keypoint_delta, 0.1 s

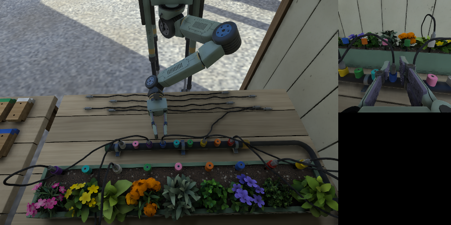R -49 616 317, 13 6 -99, -99 -2 -14, 24. Base. Camera 716, -2 83 55, 100 2 0

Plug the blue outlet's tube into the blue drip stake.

R522488520455514491454513508 B500500500
